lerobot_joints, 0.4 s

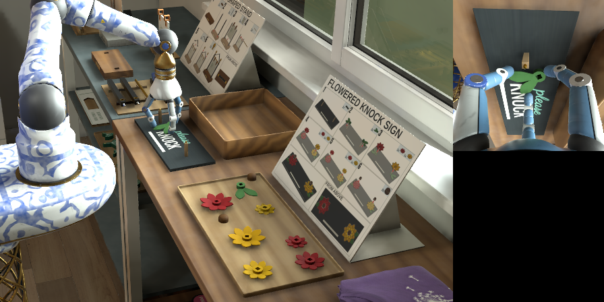R joints -79 60 -71 106 64 66 14, 449 231 24, 0 1 -100, 86 -51 -1, 60, tips 0 -37 147, 33 19 147, -34 20 147. Torso joints 474. Base. Camera -207 -1604 930, 38 81 -46, 91 -41 2
{"j1.pos": -78.9, "j2.pos": 60.1, "j3.pos": -71.4, "j4.pos": 106.4, "j5.pos": 64.5, "j6.pos": 66.3, "j7.pos": 13.6, "grip.pos": 42, "thumb_x.pos": 0.0, "thumb_y.pos": -36.6, "thumb_z.pos": 146.9, "index_x.pos": 32.9, "index_y.pos": 18.9, "index_z.pos": 146.7, "middle_x.pos": -34.2, "middle_y.pos": 19.7, "middle_z.pos": 146.8, "t1.pos": 474.5, "forward.pos": 0.0, "left.pos": 0.0, "turn_left.pos": 0.0}

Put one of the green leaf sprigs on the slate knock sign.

{"j1.pos": -78.8, "j2.pos": 60.2, "j3.pos": -71.3, "j4.pos": 106.4, "j5.pos": 64.6, "j6.pos": 66.3, "j7.pos": 13.5, "grip.pos": 27, "thumb_x.pos": 0.0, "thumb_y.pos": -29.7, "thumb_z.pos": 145.1, "index_x.pos": 25.0, "index_y.pos": 14.4, "index_z.pos": 145.2, "middle_x.pos": -26.8, "middle_y.pos": 15.9, "middle_z.pos": 145.2, "t1.pos": 474.4, "forward.pos": 0.0, "left.pos": 0.0, "turn_left.pos": 0.0}
